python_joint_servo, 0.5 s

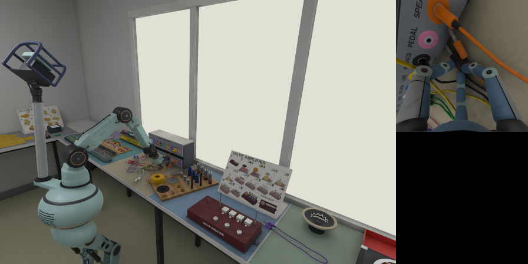R joints 24 46 102 -31 -14 -154, 583 -253 13, 59 -17 -79, -76 23 -61, 12, tips 0 -25 147, 9 2 144, -9 2 144. Torso joints 284. Base. Camera -872 -1080 857, 89 33 -31, 35 -94 2
arm.servo_j([0.422, 0.805, 1.772, -0.536, -0.244, -2.689])
arm.gripper.move(0.012)
arm.move_thumb(0.000, -0.025, 0.147)
arm.move_index(0.009, 0.002, 0.144)
arm.move_middle(-0.009, 0.002, 0.144)
torso.move(0.284)
base.move(0.000, 0.000, 0.000)

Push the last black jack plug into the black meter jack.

arm.servo_j([0.441, 0.719, 1.892, -0.528, -0.277, -2.719])
arm.gripper.move(0.000)
arm.move_thumb(0.000, -0.024, 0.147)
arm.move_index(-0.003, -0.002, 0.138)
arm.move_middle(0.001, 0.002, 0.140)
